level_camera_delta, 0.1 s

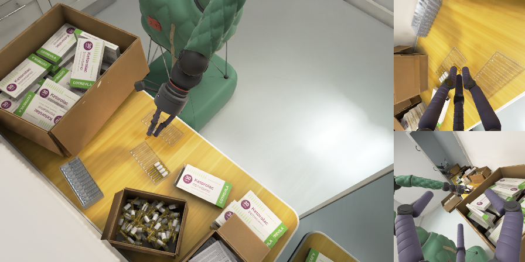R -324 567 751, 59 7 -81, -81 3 -59, 102. L -64 824 413, -43 77 -46, -36 32 88, 13. Camera 884, 7 89 45, 100 -8 0

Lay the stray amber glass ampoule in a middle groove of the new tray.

R500500500500500500501 L524515531500493500497
